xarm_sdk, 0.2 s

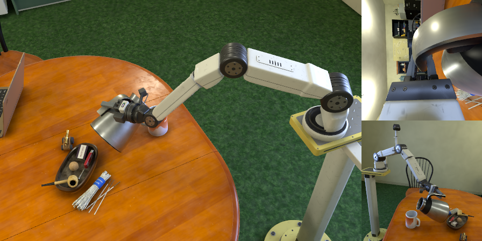R 735 -365 243, 71 -70 -11, -21 -7 -97, 19. Camera 808 673 1220, -21 -65 -73, -94 35 -4
arm.set_servo_cartesian([734.8, -365.2, 243.4, -96.3, -11.4, -133.2])
arm.set_gripper_position(237)

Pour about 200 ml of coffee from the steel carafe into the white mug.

arm.set_servo_cartesian([734.5, -364.9, 246.7, -96.2, -11.9, -133.1])
arm.set_gripper_position(0)
